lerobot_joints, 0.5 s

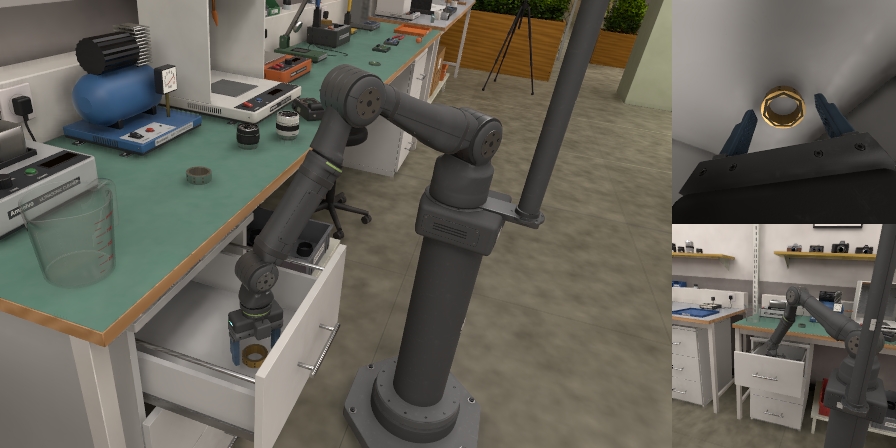R joints -63 75 70 0 35 95, 290 536 588, 0 0 -100, -52 -85 0, 83. Camera -186 1242 1424, 35 -79 -50, -89 -45 9
{"j1.pos": -63.2, "j2.pos": 75.0, "j3.pos": 70.3, "j4.pos": 0.1, "j5.pos": 34.8, "j6.pos": 94.8, "grip.pos": 75}

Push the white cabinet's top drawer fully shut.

{"j1.pos": -64.8, "j2.pos": 60.6, "j3.pos": 78.4, "j4.pos": -1.6, "j5.pos": 40.5, "j6.pos": 95.2, "grip.pos": 39}
